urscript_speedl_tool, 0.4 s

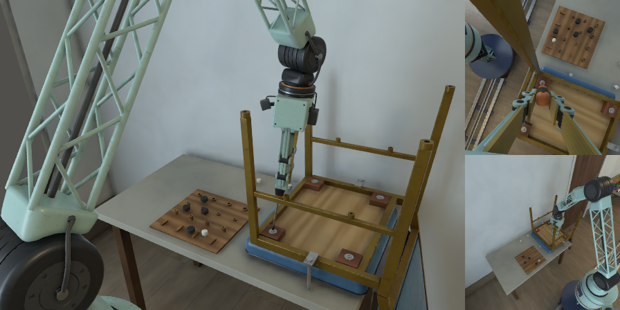R 113 523 902, -12 99 -1, 33 5 94, 31. Base. Camera 803, -2 44 90, 100 6 0

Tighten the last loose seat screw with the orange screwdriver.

speedl(in_tool([0.003, -0.011, 0.001, 0.04, -0.01, 1.37]), a=5)
rq_move(255)
set_base([0.000, 0.000, 0.000])
